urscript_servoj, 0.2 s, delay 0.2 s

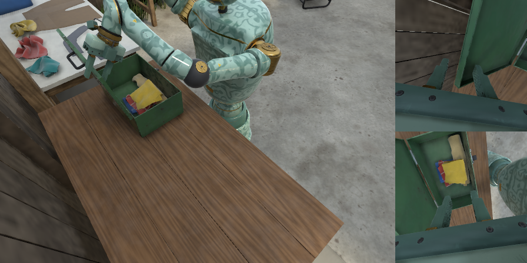R joints 152 32 -105 78 -113 156 72, 444 -206 462, -10 0 -99, -99 -2 10, 35. L joints 111 -2 -59 64 93 -128 9, 651 -1 391, 64 2 -77, -77 -1 -64, 46. Torso joints 257. Base. Camera 730 670 863, -35 -48 -81, -79 61 -2
servoj([2.6471, 0.5621, -1.8246, 1.3599, -1.9688, 2.7185, 1.2587]) # right
rq_move(173) # right
servoj([1.9308, -0.0270, -1.0250, 1.1203, 1.6213, -2.2335, 0.1559]) # left
rq_move(147) # left
set_torso([0.257])
set_base([0.000, 0.000, 0.0000])

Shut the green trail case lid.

servoj([2.6449, 0.5630, -1.8211, 1.3620, -1.9694, 2.7160, 1.2628]) # right
servoj([1.9280, -0.0264, -1.0270, 1.1267, 1.6219, -2.2345, 0.1622]) # left
rq_move(154) # left
